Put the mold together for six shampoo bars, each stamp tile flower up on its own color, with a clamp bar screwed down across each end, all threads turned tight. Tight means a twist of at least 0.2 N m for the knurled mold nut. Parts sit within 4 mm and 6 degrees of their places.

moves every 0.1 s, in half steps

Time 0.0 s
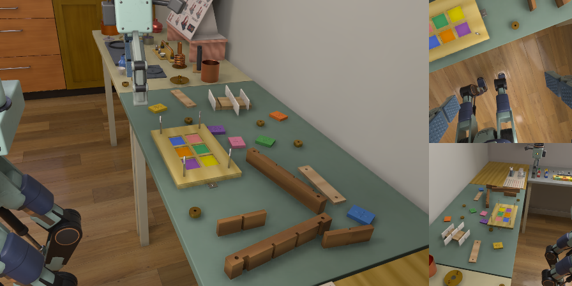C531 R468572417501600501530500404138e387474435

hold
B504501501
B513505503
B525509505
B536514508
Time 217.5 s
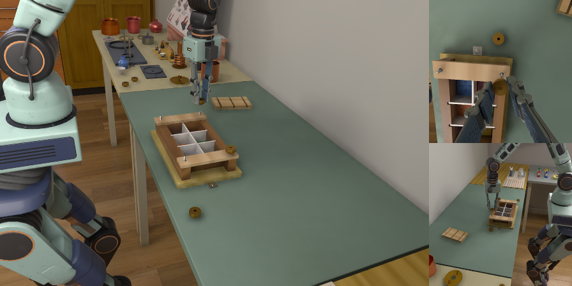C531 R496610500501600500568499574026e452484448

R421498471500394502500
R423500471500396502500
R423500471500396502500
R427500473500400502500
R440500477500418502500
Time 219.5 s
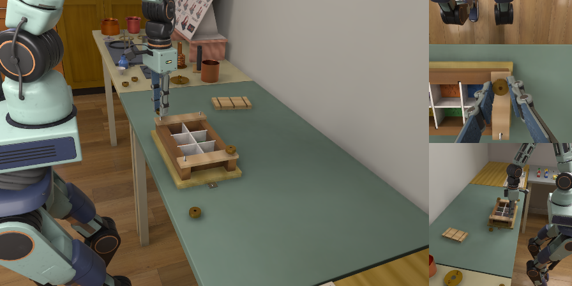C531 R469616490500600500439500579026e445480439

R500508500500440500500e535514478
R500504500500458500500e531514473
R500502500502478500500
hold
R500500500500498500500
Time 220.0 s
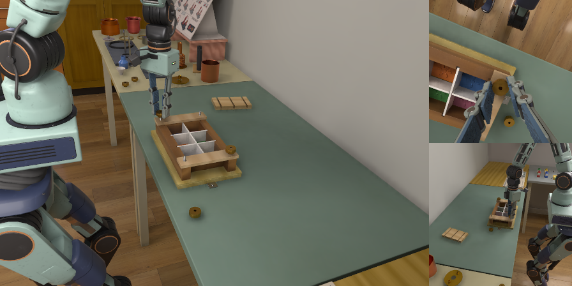C531 R469618490500600501414500550026e451482434

hold
hold
Re509504495
R500502500
R500506500e515508494
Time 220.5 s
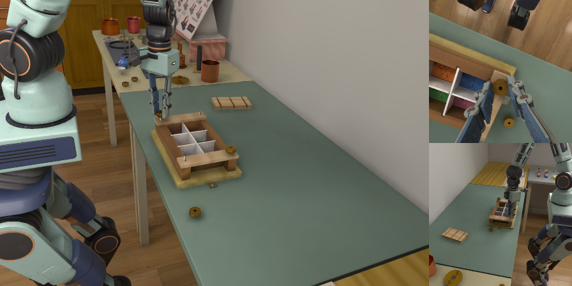C531 R469618490500600501414500550026e452483434

R500508500e517512494
R500508500
R500504500500504500500
R500500500500522500500
R500500500500548500500
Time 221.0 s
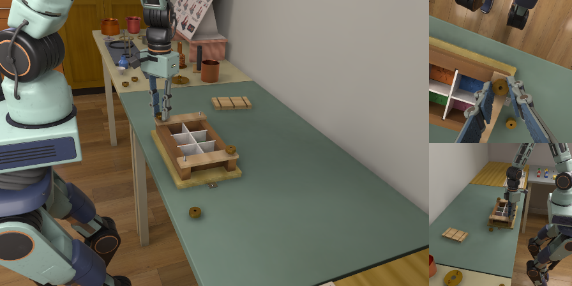C531 R469620490500600501417500556026e454484434

R500500500500578500500
R500500500500598500500
R500500500498608500500e466486536
R500500500498610500500
R500500500498608498500
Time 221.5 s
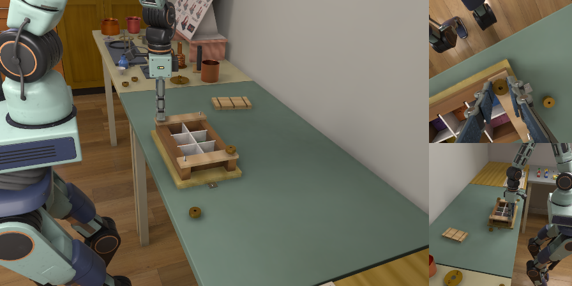C531 R469620490500600500492500600025e446480441

R500500498498608498500
R500502498498610500500
R500502498498610500500
R500502498498610500500
R500502498498608500500
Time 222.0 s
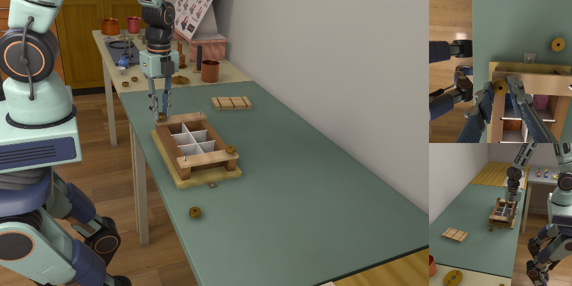C531 R469620490501600500582500557025e441479447

R500502498500608500500
R500502498500612500500
R500502498498612500500
R500502498498610500500
R500502498498610498500
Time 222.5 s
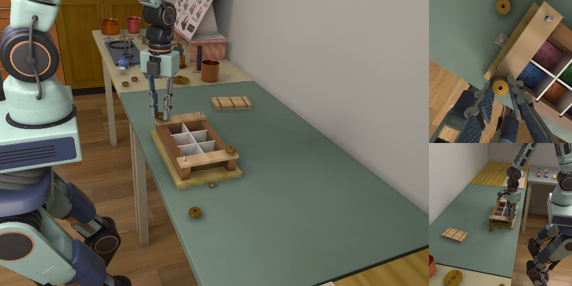C531 R469620490500600500591500459025e437478451

R500502498498610498500
R500502498498608500500
R500502498500610500500
R500502498500610498500
R500502498498610498500
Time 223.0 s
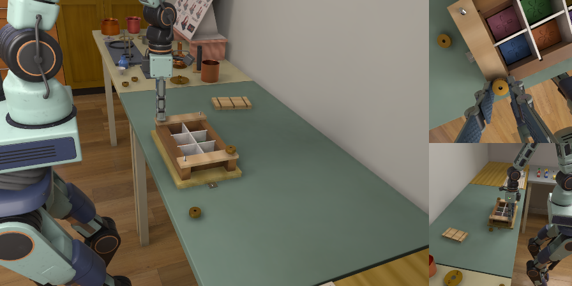C531 R469620490499600500521500402025e434478455

R500502498498610500500
R500502498500610500500
R500502498498608498500
R500502498498610498500
R500502498500610500500
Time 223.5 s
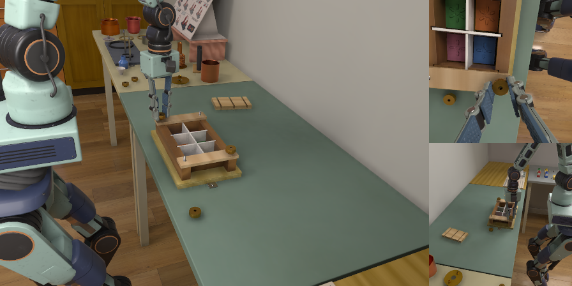C531 R469620490500600500427500432025e430478459

R500502498500612500500
R500502498498608498500
R500502498498610498500
R502502498500612498500
R502500496500604500500
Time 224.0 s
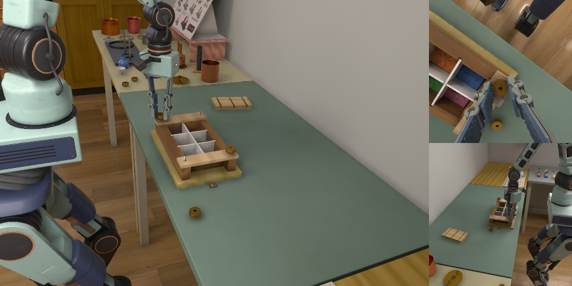C531 R469620490500600501408500538025e427479462

R502500498498580500500
R502500498498550500500
R502500496498524498500
hold
hold
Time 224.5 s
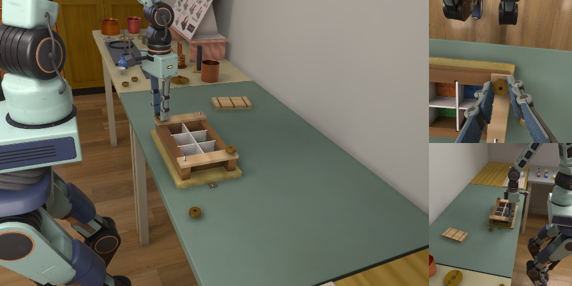C531 R469620490500600501432500573025e425479464

R502502496500500500511
hold
hold
hold
R500500502500494500500
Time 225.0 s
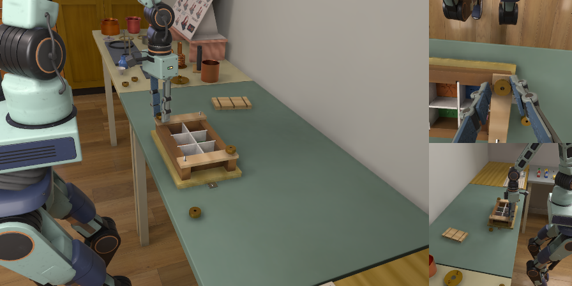C531 R469620490500600501433500574036e425479464

R500498502500476500500
R500498500500452500500
R500500500500422500500
R500502500500402502500
R500500502500392502500
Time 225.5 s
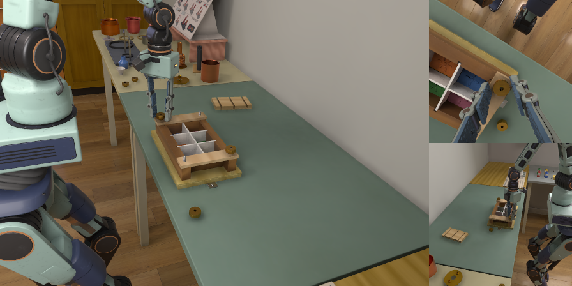C531 R469620490500600500404500526036e427479462

R500500500500392500500
R500500500500392500500
R500500500500388502500
R500500500500390502500
R500500500502390502500
